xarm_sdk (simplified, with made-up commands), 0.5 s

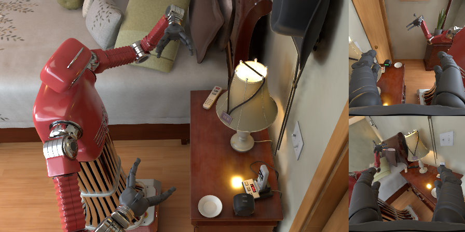R 402 -399 1246, 46 87 -19, 77 -50 -40, 126, tips 18 -74 147, 18 74 147, -18 74 147, -18 -74 147. L 458 226 1262, 2 -99 -17, -100 -2 -4, 126, tips 18 74 147, 18 -74 147, -18 -74 147, -18 74 147. Camera 564 -988 2263, -7 64 -76, 100 3 -7
right.set_servo_cartesian([402.0, -398.8, 1245.8, -115.8, -63.6, -4.5])
right.set_gripper_position(850)
right.move_thumb(18.4, -73.8, 146.7)
right.move_index(18.4, 73.6, 146.7)
right.move_middle(-18.4, 73.6, 146.7)
right.move_ring(-18.4, -73.6, 146.7)
left.set_servo_cartesian([457.6, 226.2, 1261.8, -167.9, -80.1, -101.1])
left.set_gripper_position(850)
left.move_thumb(18.4, 74.0, 146.6)
left.move_index(18.4, -74.1, 146.5)
left.move_middle(-18.4, -74.1, 146.5)
left.move_ring(-18.4, 74.1, 146.5)

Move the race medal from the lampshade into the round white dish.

right.set_servo_cartesian([401.9, -399.3, 1291.5, -115.8, -63.7, -4.5])
left.set_servo_cartesian([458.0, 226.8, 1307.7, -167.6, -80.1, -101.3])
